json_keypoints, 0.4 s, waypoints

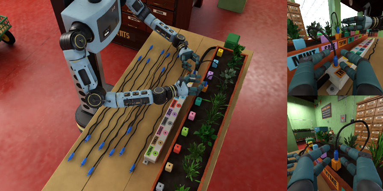R 638 -34 165, 68 73 1, 73 -68 -2, 24, tips 19 -20 131, 19 20 131, -19 20 131, -19 -20 131. L 555 140 74, 68 -73 1, -73 -68 -8, 23, tips 18 20 131, 19 -20 131, -19 -20 131, -19 20 131. Base. Camera 753 -911 1202, -26 53 -81, 90 43 0
{"right": {"points": [557.0, -121.8, 164.4, 622.4, -18.9, 165.6, 654.5, -48.6, 164.8], "thumb": [18.5, -20.1, 130.8], "index": [18.6, 19.9, 130.9], "middle": [-18.6, 19.7, 130.7], "ring": [-18.6, -19.9, 130.7]}, "left": {"points": [473.3, 227.3, 72.8, 539.4, 124.9, 72.0, 570.9, 154.2, 75.6], "thumb": [18.3, 19.8, 131.4], "index": [18.6, -19.6, 131.0], "middle": [-18.6, -19.5, 131.0], "ring": [-18.6, 19.6, 131.3]}, "base": [0.0, 0.0, 0.000]}

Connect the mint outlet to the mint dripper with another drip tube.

{"right": {"points": [460.6, -255.5, 193.2, 503.7, -143.1, 173.4, 540.9, -164.1, 183.8], "thumb": [18.5, -20.4, 130.8], "index": [18.6, 20.3, 130.9], "middle": [-18.6, 20.0, 131.2], "ring": [-18.6, -20.3, 130.8]}, "left": {"points": [454.9, 274.7, 109.9, 499.4, 163.3, 88.3, 535.0, 183.3, 100.8], "thumb": [18.3, 19.7, 131.5], "index": [18.6, -19.2, 130.9], "middle": [-18.6, -19.4, 131.1], "ring": [-18.6, 19.5, 131.3]}, "base": [0.2, 0.0, 0.000]}
